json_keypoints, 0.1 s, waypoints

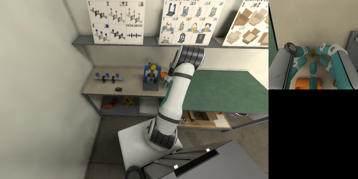R 487 -377 32, 0 0 -100, 95 31 0, 32, tips 0 -24 146, 22 -7 147, 14 19 147, -14 19 147, -23 -7 147. Base. Camera 12 160 771, 57 -20 -80, -33 -94 0
{"arm": {"points": [487.6, -376.6, 151.9, 462.6, -384.5, 32.0, 511.6, -368.7, 31.8], "thumb": [0.0, -23.9, 146.4], "index": [22.1, -6.9, 146.7], "middle": [13.8, 19.0, 146.5], "ring": [-14.2, 19.3, 146.6], "little": [-22.6, -7.4, 146.8]}, "base": [0.0, 0.0, 0.000]}

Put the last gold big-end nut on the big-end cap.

{"arm": {"points": [487.6, -377.7, 135.7, 462.9, -384.8, 15.8, 511.6, -369.1, 15.7], "thumb": [0.0, -23.5, 146.4], "index": [21.6, -6.8, 147.5], "middle": [14.6, 19.0, 146.1], "ring": [-13.5, 18.6, 146.5], "little": [-22.3, -7.3, 146.8]}, "base": [-0.2, -0.2, 0.000]}
